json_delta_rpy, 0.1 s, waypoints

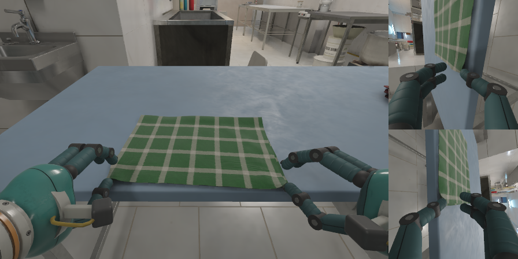R 399 -157 836, 80 44 -41, 46 -1 89, 23, tips 0 -21 146, 12 20 147, -12 20 146. L 412 146 832, 88 -12 -47, -47 0 -88, 23, tips 0 21 146, 12 -20 146, -12 -20 147. Base. Head 0 34. Camera 196 0 1065, 83 0 -57, 0 -100 0

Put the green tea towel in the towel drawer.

{"right": {"position": {"x": -9.9, "y": -3.8, "z": 1.3}, "rotation": {"roll": 0.0, "pitch": 0.1, "yaw": 0.0}, "grip": 0.21, "thumb": {"thumb_x": 0.0, "thumb_y": -1.2, "thumb_z": 0.0}, "index": {"index_x": 0.0, "index_y": 1.3, "index_z": 0.0}, "middle": {"middle_x": 0.0, "middle_y": 0.8, "middle_z": 0.0}}, "left": {"position": {"x": -9.1, "y": 5.5, "z": 1.1}, "rotation": {"roll": 0.0, "pitch": 0.2, "yaw": 0.1}, "grip": 0.21, "thumb": {"thumb_x": 0.0, "thumb_y": 1.3, "thumb_z": 0.0}, "index": {"index_x": 0.0, "index_y": -1.3, "index_z": 0.0}, "middle": {"middle_x": 0.0, "middle_y": -0.3, "middle_z": 0.0}}, "base": {"forward": 0.2, "left": 0.0, "turn_left": 0.0}, "head": {"pan": 0.0, "tilt": -0.5}}
